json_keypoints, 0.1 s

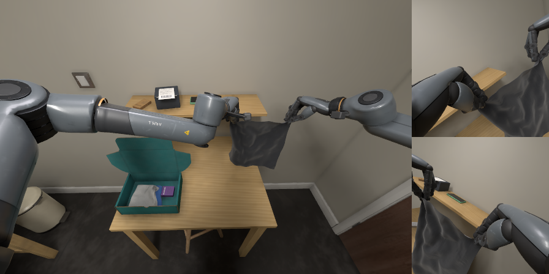R 615 -315 1190, 25 37 -90, 89 27 36, 0, tips 16 40 124, 24 49 124, 6 52 126, -13 48 121. L 610 -110 1190, 27 -32 -91, -91 22 -35, 0, tips 13 -41 124, 24 -49 125, 6 -51 125, -13 -47 121. Base. Head 0 42. Camera 134 0 1530, 74 0 -67, 0 -100 0
{"right": {"points": [585.1, -359.2, 1297.6, 605.8, -317.9, 1186.4, 623.7, -312.4, 1193.5], "thumb": [15.5, 39.9, 124.3], "index": [23.6, 48.7, 124.4], "middle": [5.6, 51.6, 126.5], "ring": [-12.6, 48.0, 121.3]}, "left": {"points": [576.9, -71.3, 1299.1, 600.5, -107.6, 1186.7, 618.7, -112.1, 1193.8], "thumb": [13.4, -41.2, 123.8], "index": [23.7, -49.4, 124.6], "middle": [5.6, -51.1, 125.4], "ring": [-12.6, -47.2, 120.5]}, "base": [0.0, 0.0, 0.000], "head": [0.000, 0.734]}

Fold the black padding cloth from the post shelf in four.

{"right": {"points": [573.6, -359.3, 1293.9, 589.8, -318.3, 1181.8, 607.9, -312.6, 1188.3], "thumb": [21.2, 72.0, 108.9], "index": [22.3, 31.8, 116.4], "middle": [5.6, 39.4, 120.1], "ring": [-12.7, 48.2, 121.3]}, "left": {"points": [565.8, -72.3, 1296.5, 585.6, -107.5, 1183.0, 604.0, -112.0, 1189.4], "thumb": [20.7, -71.7, 109.8], "index": [21.8, -30.9, 116.1], "middle": [5.6, -41.7, 120.0], "ring": [-12.7, -47.8, 120.9]}, "head": [-0.002, 0.733]}
